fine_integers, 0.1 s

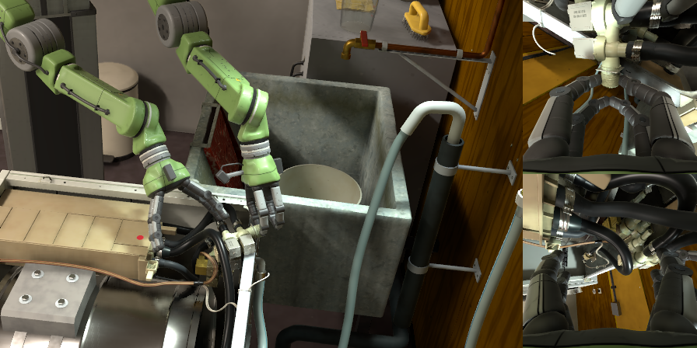R 729 98 848, 72 19 -67, -11 98 15, 126, tips 18 -74 147, 18 75 146, -18 74 147, -18 -74 147. L 774 257 847, 46 4 -89, -88 18 -45, 20, tips 18 18 146, 18 -17 146, -18 -5 146, -18 5 146. Camera 1746 -336 1764, -71 41 -57, 45 89 8
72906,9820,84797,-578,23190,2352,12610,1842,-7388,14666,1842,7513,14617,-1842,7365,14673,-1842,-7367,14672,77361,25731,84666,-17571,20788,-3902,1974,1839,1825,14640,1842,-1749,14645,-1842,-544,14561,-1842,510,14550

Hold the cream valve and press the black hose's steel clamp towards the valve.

73633,9694,84801,-521,23183,2295,12610,1842,-7381,14669,1842,7213,14717,-1842,7362,14674,-1842,-7362,14675,77341,25708,84659,-17569,20804,-3904,508,1842,401,14044,1842,343,13750,-1842,1243,13662,-1842,-1188,13644
